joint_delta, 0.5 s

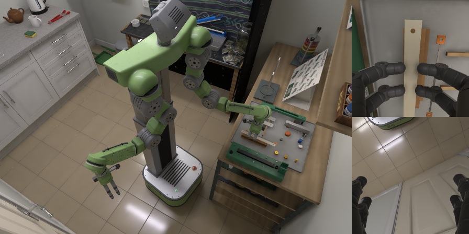R joints 101 -30 59 86 116 153 33, 22 -514 143, 0 0 -100, 95 -31 0, 126, tips 18 -74 147, 18 74 147, -18 74 147, -18 -74 147. L joints 14 -8 39 69 44 -125 -52, 471 296 53, 0 0 -100, -15 99 0, 15, tips 18 16 130, 18 -14 130, -18 -15 130, -18 15 130. Torso joints 809. Base. Camera 641 -640 1341, -41 46 -79, 78 63 -4

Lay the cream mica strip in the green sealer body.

R500502495501503497502500r500500500 L338558526444538447702485t500499499i500504498m500504499r500495498 T502 B500500500
